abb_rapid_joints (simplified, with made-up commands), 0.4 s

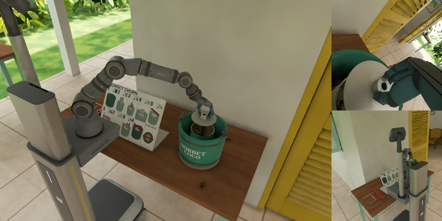R joints 51 36 -9 71 -7 38 20, 363 -509 995, -1 0 -100, 28 -96 0, 23, tips 14 21 104, 18 57 106, 4 56 105. Torso joints 524. Base. Camera -534 -837 1700, 69 43 -59, 53 -85 1
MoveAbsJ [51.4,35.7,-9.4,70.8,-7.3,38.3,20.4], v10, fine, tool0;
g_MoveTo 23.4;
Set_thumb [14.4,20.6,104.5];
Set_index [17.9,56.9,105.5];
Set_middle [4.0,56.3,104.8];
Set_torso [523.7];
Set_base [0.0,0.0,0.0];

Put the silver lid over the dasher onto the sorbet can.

MoveAbsJ [51.3,36.2,-9.6,72.0,-7.3,36.7,20.7], v30, fine, tool0;
g_MoveTo 8.2;
Set_thumb [16.1,40.6,98.5];
Set_index [17.0,41.8,100.6];
Set_middle [4.4,52.9,103.7];
Set_base [0.0,-0.1,0.0];
